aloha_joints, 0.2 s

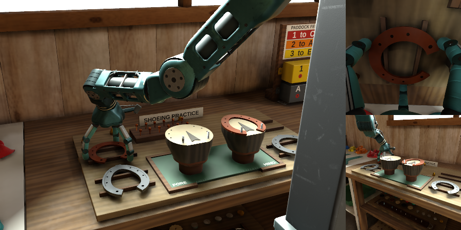R joints -36 34 50 -38 -68 -107, 528 245 911, 0 0 -100, -89 45 0, 132, tips 0 -72 153, 65 38 153, -66 38 153. Torso joints 836. Base. Camera -417 442 1417, 85 -36 -38, -39 -92 0
[-0.625, 0.588, 0.869, -0.669, -1.183, -1.873, 0.90, 0.000, -0.072, 0.153, 0.065, 0.038, 0.153, -0.066, 0.038, 0.153, 0.836, 0.000, 0.000, 0.000]

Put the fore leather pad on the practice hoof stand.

[-0.625, 0.588, 0.870, -0.669, -1.184, -1.874, 0.76, 0.000, -0.057, 0.155, 0.042, 0.024, 0.156, -0.042, 0.025, 0.156, 0.836, 0.000, 0.000, 0.000]
